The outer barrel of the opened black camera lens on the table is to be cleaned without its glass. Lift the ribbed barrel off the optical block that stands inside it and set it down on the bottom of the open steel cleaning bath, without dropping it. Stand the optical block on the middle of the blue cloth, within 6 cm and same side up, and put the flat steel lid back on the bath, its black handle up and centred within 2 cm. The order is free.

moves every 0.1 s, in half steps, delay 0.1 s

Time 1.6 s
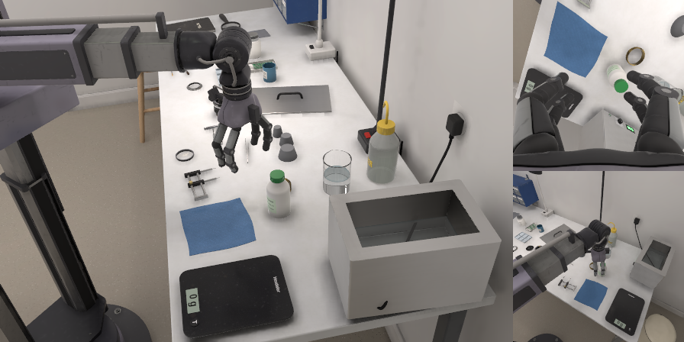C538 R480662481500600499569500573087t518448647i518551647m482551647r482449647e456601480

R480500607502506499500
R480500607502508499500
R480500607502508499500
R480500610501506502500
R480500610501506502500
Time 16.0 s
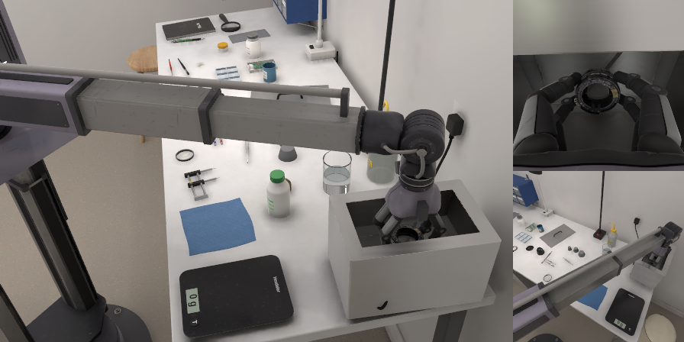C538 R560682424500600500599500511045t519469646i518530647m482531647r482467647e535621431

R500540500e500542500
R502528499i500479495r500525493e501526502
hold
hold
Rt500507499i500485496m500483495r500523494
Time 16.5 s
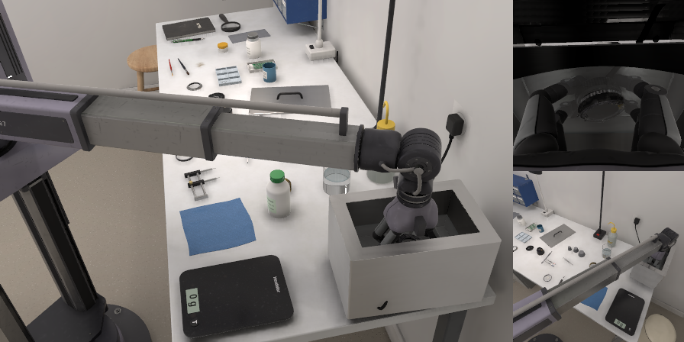C538 R560691423500600500599500511025t518479643i518519644m482522645r482472645e536629430

Rt500506500i500486496m500489497r500523494
R500502500500500500500i500485496m500491498r500524494
Rt500504500i500484495m500491498r500526493
Rt500504500i500483495m500490497r500526493
R503500500i500483494r500526492
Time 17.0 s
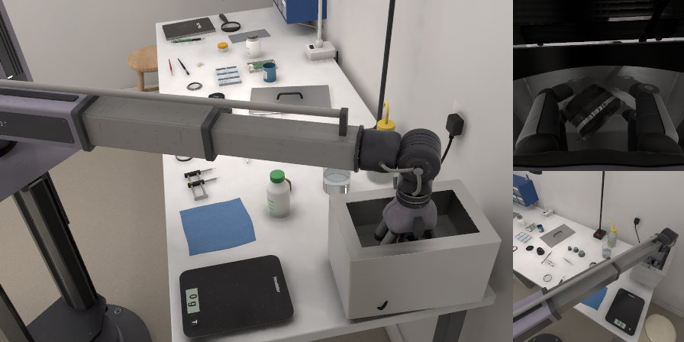C538 R559691423499600499600501509014t518487642i518517644m482511643r482474646e535629431

Rt500503499i500482494m500489496r500527492
Rt500490504i500505502m500511504r500505500
Rt500486504i500509502m500517504r500503500
Rt500482504i500516502m500524504r500498501
Rt500483501i500521500m500527501r500491500
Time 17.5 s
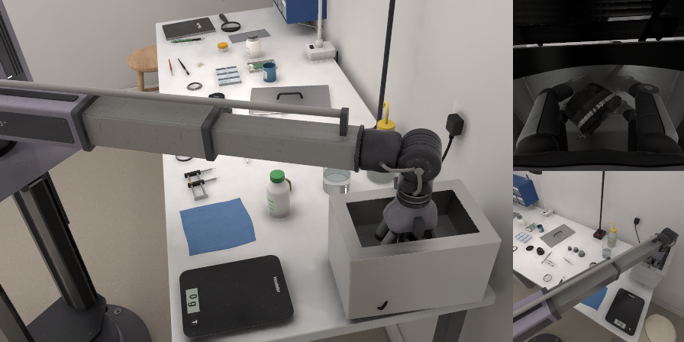C538 R559690423499600499600501509021t518482645i518520646m482518646r482474646e536629431

Rt500483500i500519500m500528498r500483500
Rt500483500i500516499m500529496r500476499
Ri500509500m500510499r500483500
Rm500497501r500494500
Rm500491502r500501500
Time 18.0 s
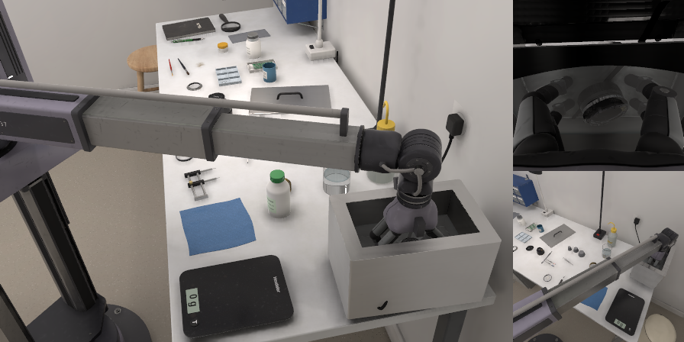C538 R559691423500600500599500510071t518457647i518544646m482555645r482453646e536629431

Rm500493501r500503500
hold
Rm500498500
hold
hold
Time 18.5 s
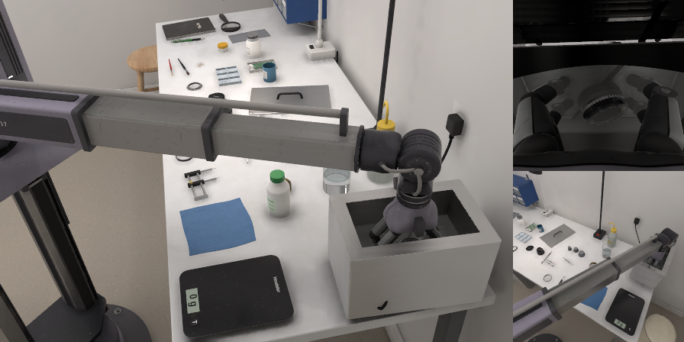C538 R559691423500600500599500510074t518455647i518545647m482546647r482454646e535629431

R503500493t500497500i500503500m500502500r500498500
R508500487
R510500486
R508500490
R503500493m500501500r500499500
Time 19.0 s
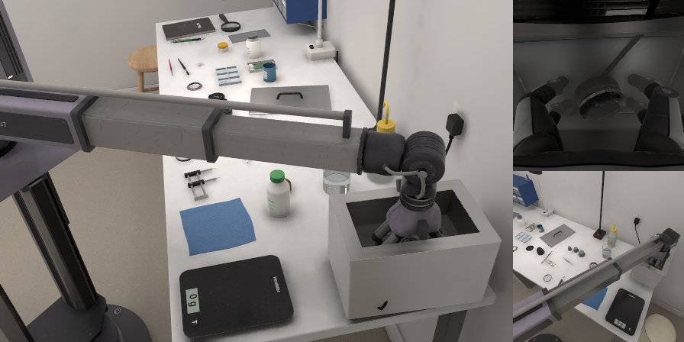C538 R561691421500600500599500510080t518452647i518548647m482548647r482452646e537629429

hold
hold
hold
R501496502
R501484502e500484500
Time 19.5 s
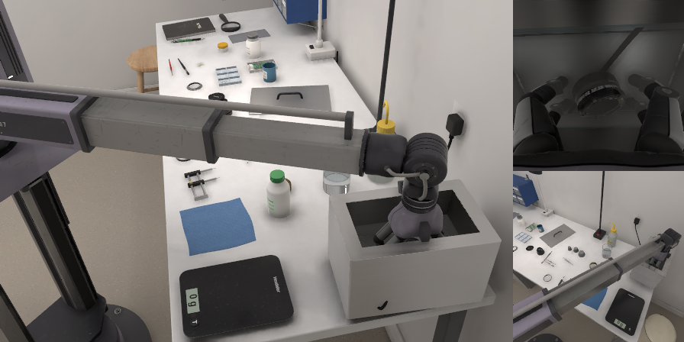C538 R561691420500600500599500510080t518452647i518548647m482548647r482452646e537629428

R500472500e499472498
R500472500e499472498
R500484500e499484498
hold
hold
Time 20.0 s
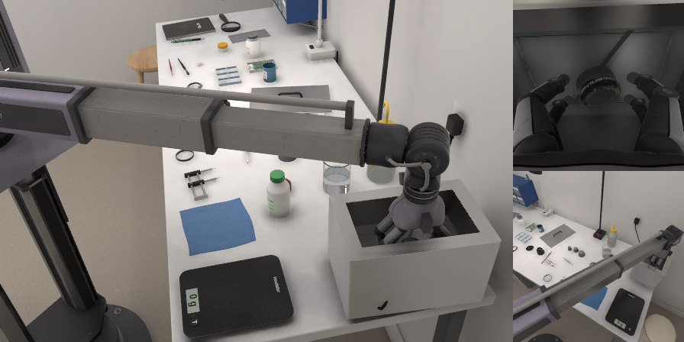C538 R561685420500600500599500510080t518452647i518548647m482548647r482452646e537624428

hold
hold
Rt500504500i500496500m500495500r500505500
Rt500510500i500490500m500490500r500510500
Rt500511500i500488500m500488500r500512500
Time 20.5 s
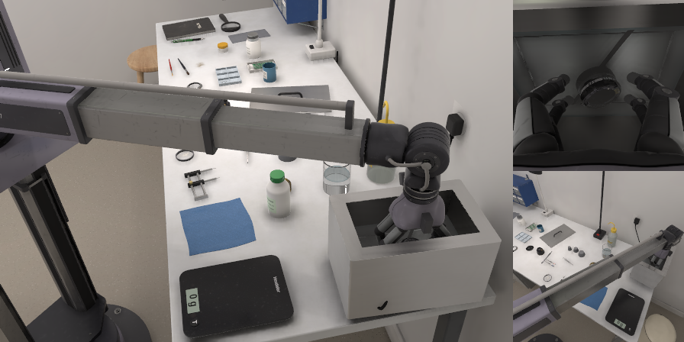C538 R561685420500600500599500510079t518453647i518548647m482548647r482452646e537624428

Rt500510500i500488500m500488500r500512500
Rt500511500i500488500m500488500r500512500
Rt500501500i500488500m500501500r500512500
Rt500505499i500495499m500493499r500505499
Rt500511498i500489497m500484497r500510498
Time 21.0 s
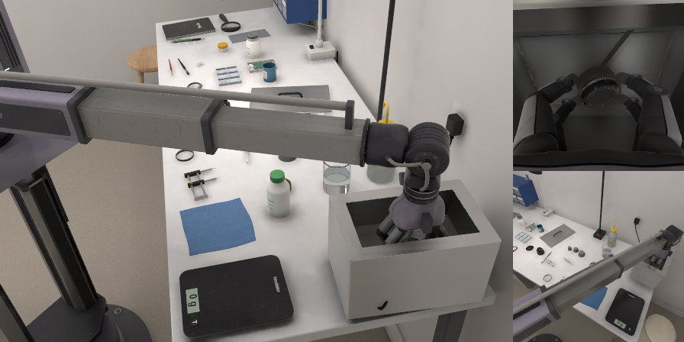C538 R561685420500600500599500510052t518464647i518532647m482537647r482469647e537624428

Rt500515497i500483495m500478495r500516495
Rr500516496
hold
Rt500514497
Rm500480496
